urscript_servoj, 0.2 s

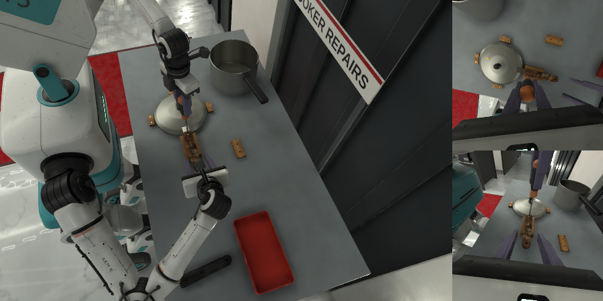R joints 22 55 -12 119 -71 81 -49, 371 -143 127, 0 82 -57, 100 0 0, 54. L joints 138 11 -116 100 -44 73 92, 373 14 203, 0 0 -100, 38 -92 0, 29. Torso joints 268. Base. Camera 301 -604 971, 17 48 -86, 95 -30 2
servoj([0.3804, 0.9543, -0.2082, 2.0804, -1.2335, 1.4147, -0.8561]) # right
rq_move(147) # right
servoj([2.4103, 0.1951, -2.0310, 1.7452, -0.7616, 1.2758, 1.6142]) # left
rq_move(198) # left
set_torso([0.268])
set_base([0.000, 0.000, 0.0000])

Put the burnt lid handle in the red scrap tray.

servoj([0.3828, 0.9544, -0.2081, 2.0805, -1.2326, 1.4157, -0.8540]) # right
servoj([2.4137, 0.2015, -2.0057, 1.7296, -0.7630, 1.3102, 1.5359]) # left
rq_move(217) # left
set_base([0.000, 0.000, 0.0001])
